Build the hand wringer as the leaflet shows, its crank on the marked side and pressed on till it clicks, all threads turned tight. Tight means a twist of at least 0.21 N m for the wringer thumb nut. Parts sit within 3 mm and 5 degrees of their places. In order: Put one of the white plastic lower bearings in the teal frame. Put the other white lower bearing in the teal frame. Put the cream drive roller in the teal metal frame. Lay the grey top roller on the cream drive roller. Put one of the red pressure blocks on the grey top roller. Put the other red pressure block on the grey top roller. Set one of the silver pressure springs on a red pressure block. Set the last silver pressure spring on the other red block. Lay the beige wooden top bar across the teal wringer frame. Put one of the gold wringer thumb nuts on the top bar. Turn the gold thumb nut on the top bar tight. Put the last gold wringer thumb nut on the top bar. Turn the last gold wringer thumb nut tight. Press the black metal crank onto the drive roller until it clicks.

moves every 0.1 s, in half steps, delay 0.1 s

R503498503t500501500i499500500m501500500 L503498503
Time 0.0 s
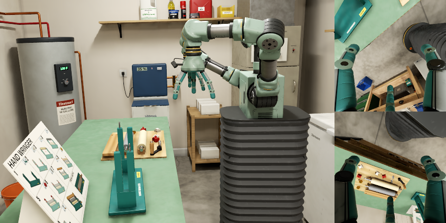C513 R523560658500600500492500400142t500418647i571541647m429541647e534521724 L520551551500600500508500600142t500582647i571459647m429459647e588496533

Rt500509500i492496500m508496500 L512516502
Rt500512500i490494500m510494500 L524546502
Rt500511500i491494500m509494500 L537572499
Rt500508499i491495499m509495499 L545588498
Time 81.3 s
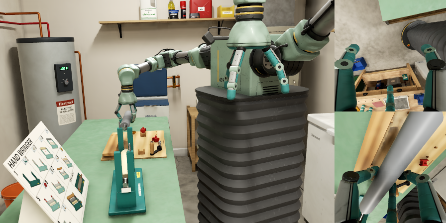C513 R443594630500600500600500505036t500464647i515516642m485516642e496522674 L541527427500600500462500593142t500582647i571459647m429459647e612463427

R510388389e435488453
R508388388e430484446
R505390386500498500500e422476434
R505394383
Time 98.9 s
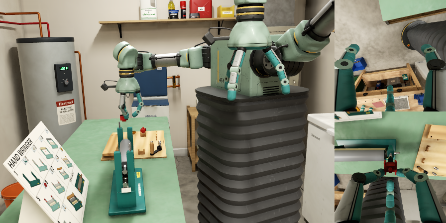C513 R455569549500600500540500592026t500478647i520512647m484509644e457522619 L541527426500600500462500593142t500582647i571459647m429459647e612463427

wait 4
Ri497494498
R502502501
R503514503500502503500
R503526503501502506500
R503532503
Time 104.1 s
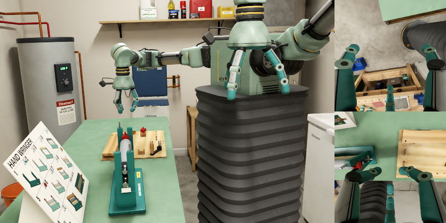C513 R445572587499600499545501589046t500469646i527515647m473516647e474522654 L541527426500600500462500593142t500582647i571459647m429459647e612463427

R509544667502506501500
R519544667502506501500
R529544665502506501500
R538544662500506500500
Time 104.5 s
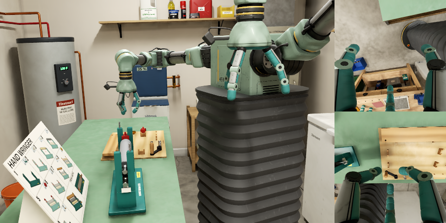C513 R446579612499600500548501588046t500469646i527515647m473516647e492520671 L541527426500600500462500593142t500582647i571459647m429459647e612463427

R546546659500506500500
R552546658501506498500e613468564
R553548657501506498500e608468551
R548550657501506498500e597472540
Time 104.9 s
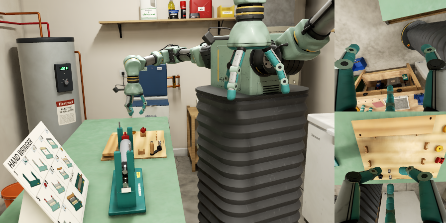C513 R453587637499600500551501586046t500469646i527515647m473516647e510515682 L541527426500600500462500593142t500582647i571459647m429459647e612463427

R542550658500506500500
R531550662500506500500
R523550663502508501500
R516550665502508501500
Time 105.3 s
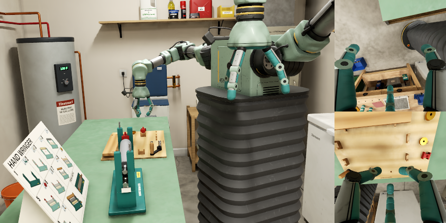C513 R459595662500600499553501584046t500469646i527515647m473516647e521511686 L541527426500600500462500593142t500582647i571459647m429459647e612463427

R511552661
R509558644502506501500
R507564619
R506564582
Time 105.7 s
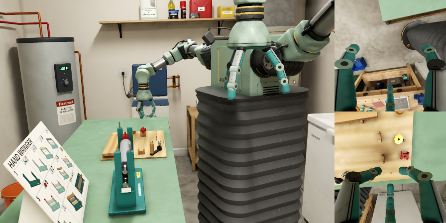C513 R460603683500600499556501583046t500469646i527515647m473516647e522511686 L541527426500600500462500593142t500582647i571459647m429459647e612463427

R504556549
R503538525
R502522510
hold
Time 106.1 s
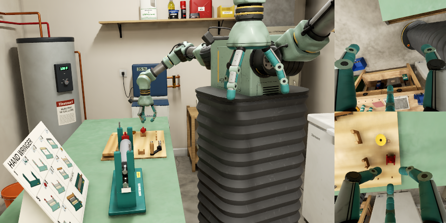C513 R460613694500600500557500582046t500469646i527515647m473516647e518514685 L541527426500600500462500593142t500582647i571459647m429459647e612463427

hold
hold
R503498500
hold
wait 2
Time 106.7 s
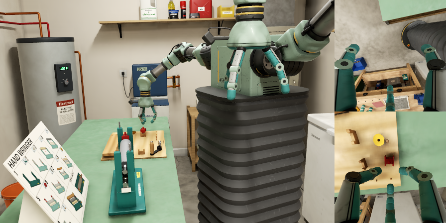C513 R460614695500600500557500582046t500469646i527515647m473516647e518514685 L541527426500600500462500593142t500582647i571459647m429459647e612463427

hold
R503496497
R504496495
hold
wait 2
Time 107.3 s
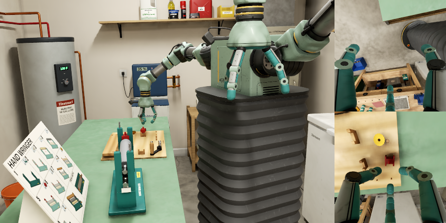C513 R460614694499600500557500582046t500469646i527515647m473516647e518514685 L541527426500600500462500593142t500582647i571459647m429459647e612463427

hold
R503512497498502499500
R503528497498504499500
R501544496
R503548497
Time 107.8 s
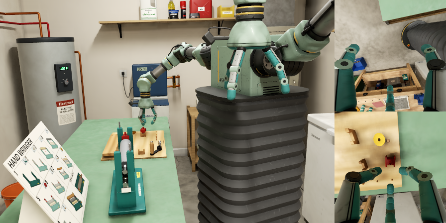C513 R460616694500600500558500581046t500469646i527515647m473516647e517515684 L541527426500600500462500593142t500582647i571459647m429459647e612463427

R501544498
R503536500t500504500i496498500m503498500
R503524500t500505500m504497500
R504516498i495498500
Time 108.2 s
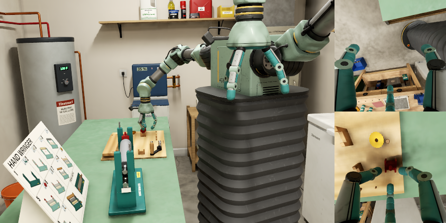C513 R460624693500600499559500581042t500471646i525514647m474515647e513518683 L541527426500600500462500593142t500582647i571459647m429459647e612463427

Rt500505500i495497500m504498500
Rt500505500i496497500m504498500
Ri497498500m504498500
Rt500502499i496497498m504498498
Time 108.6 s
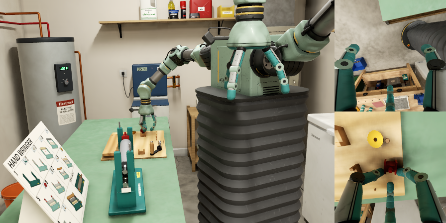C513 R460625693500600499559500581031t500477647i521512647m479512647e512519682 L541527426500600500462500593142t500582647i571459647m429459647e612463427

Rt500502498i495497497m504498498
Rt500504498i494496497m504497498
Rt500505499i495496499
Ri497496499m502499500
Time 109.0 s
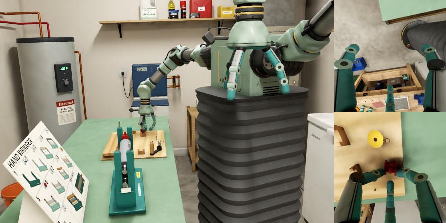C513 R460625693500600499559500581027t500477646i518512646m483509645e512519682 L541527426500600500462500593142t500582647i571459647m429459647e612463427

R503494500i497495499
R503484500
R501464498
R501420498e540474517
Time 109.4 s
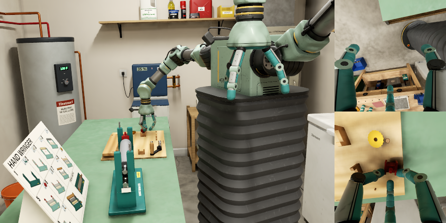C513 R460624693500600499559500581026t500478647i519513647m485509645e512519682 L541527426500600500462500593142t500582647i571459647m429459647e612463427

R503380490e562466522
R504362460
R505366424
R505390386501498498500
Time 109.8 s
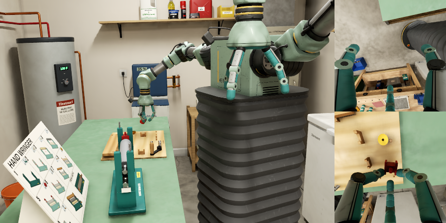C513 R460608690500600499559501581025t500478647i519513647m485509645e520514685 L541527427500600500462500593142t500582647i571459647m429459647e612463427

R503414360501496498500i497494498
R498432344
R492440339500496500500
R481442336500494500500
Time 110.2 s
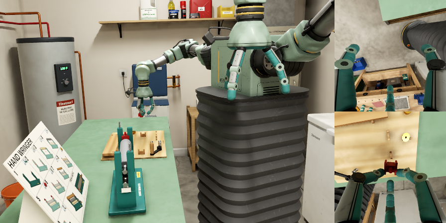C513 R460595669500600500557500582026t500477647i519512647m485509645e524510686 L541527426500600500462500593142t500582647i571459647m429459647e611463427

R472444338
R463444339500494500500
R456446341
R452446340497496500500
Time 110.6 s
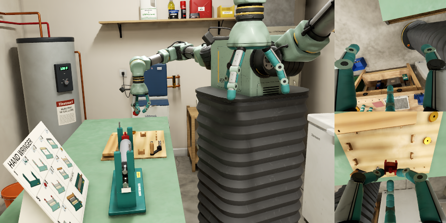C513 R455585641500600501555499584026t500477647i519512647m485509645e511515682 L541527426500600500462500593142t500582647i571459647m429459647e612463427

R452446340497496500500e374542434
R459448338498494499500
R466448336500494500500
R478450333
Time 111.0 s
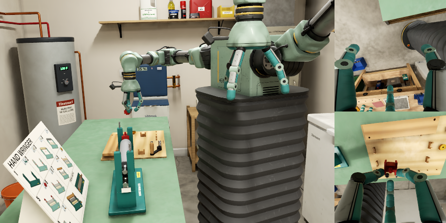C513 R447578616501600500552500585026t500477647i519512647m485509645e492521671 L541527426500600500462500593142t500582647i571459647m429459647e612463427

R487452332500496500500
R498452331500496500500
R507452333500496500500
R520452333499496502500
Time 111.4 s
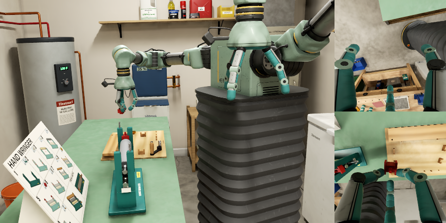C513 R446571590501600500551500586026t500477647i519512647m485509645e474522654 L541527426500600500462500593142t500582647i571459647m429459647e612463427

R531452335499496502500
R543452336499496502500
R549454339500496500500
R556464339500494500500
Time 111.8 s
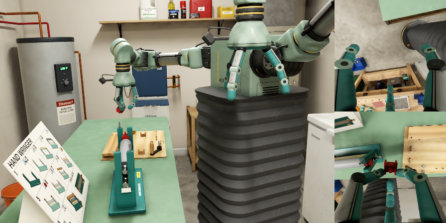C513 R450564568500600500549500587026t500477647i519512647m485509645e464521638 L541527426500600500462500593142t500582647i571459647m429459647e612463427

R560474340
R561484339500494500500
R559490339e478504327
R547496334498494499500
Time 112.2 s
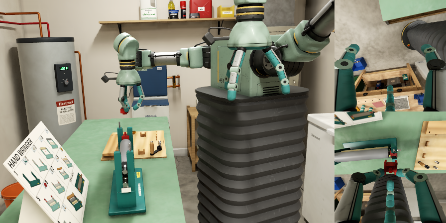C513 R458561542500600501547499588026t500477647i519512647m485509645e456519614 L541527426500600500462500593142t500582647i571459647m429459647e612463427

R532498333
R519498330497494500500
R511496328
R508498329499494502500
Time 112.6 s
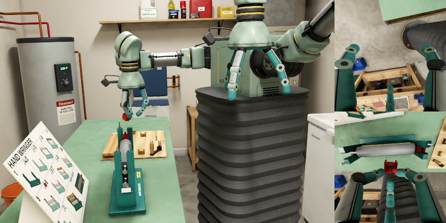C513 R463561516501600501544499590026t500477647i519512647m485509645e455519587 L541527426500600500462500593142t500582647i571459647m429459647e612463428

R505500332
R505512347499496502500e558496349
R503524369e561510371
R502538409496496502500
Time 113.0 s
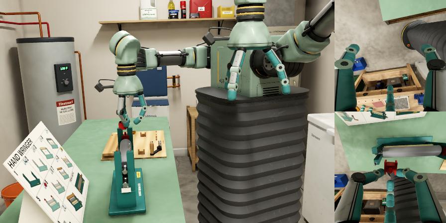C513 R464561490501600501542499591026t500477647i519512647m485509645e462515561 L541527426500600500462500593142t500582647i571459647m429459647e612463428

R500542446
R499534476
R501522493
R500510500
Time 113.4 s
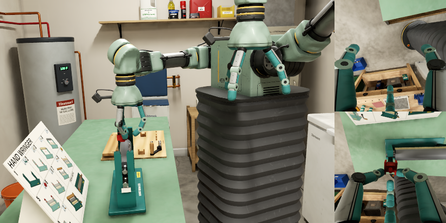C513 R464568480500600500541500591026t500477647i519512647m485509645e468519550 L541527426500600500462500593142t500582647i571459647m429459647e612463427

R500504503500500500500
hold
hold
hold
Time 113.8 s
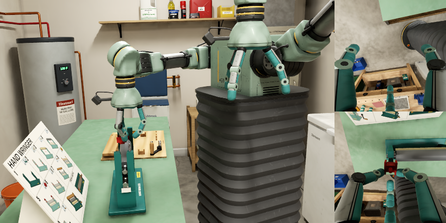C513 R464569479501600500541500591026t500477647i519512647m485509645e468520550 L541527426500600500462500593142t500582647i571459647m429459647e612463427

hold
R502496504
hold
R503496505
R502496507
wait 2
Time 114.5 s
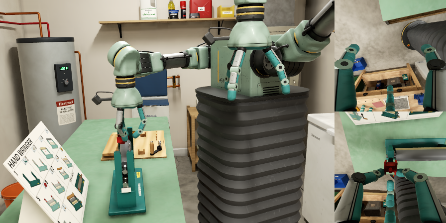C513 R464569480501600500541500591026t500477647i519512647m485509645e468520550 L541527426500600500462500593142t500582647i571459647m429459647e612463427

hold
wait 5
R503512505499492504500
R505524507498484506500
R505534507498484506500
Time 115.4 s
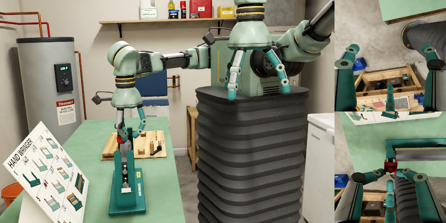C513 R464569480500600500540500592026t500477647i519512647m485509645e468520550 L541527426500600500462500593142t500582647i571459647m429459647e612463427

R503534505
R503528505
R502524504
R502520504
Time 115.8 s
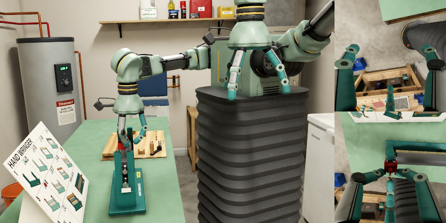C513 R464574480498600499534502594026t500477647i519512647m485509645e467524551 L541527426500600500462500593142t500582647i571459647m429459647e612463427

R502516504
R502510504
hold
hold
